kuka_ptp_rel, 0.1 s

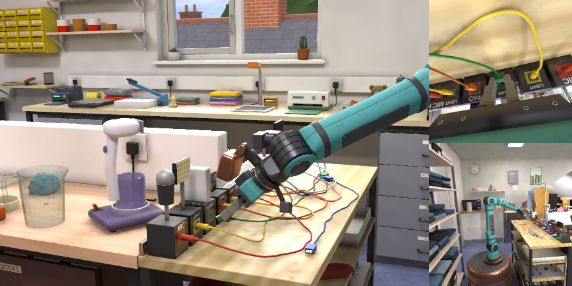R joints -54 -6 118 -42 36 61, 509 466 50, 66 25 -71, -35 94 0, 19. Base. Camera -344 1385 471, 68 -70 -19, -72 -69 -3

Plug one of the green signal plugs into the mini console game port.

PTP_REL {A1 0.22, A2 0.33, A3 -0.47, A4 0.27, A5 -0.02, A6 -0.44}
GRIP(0.0)
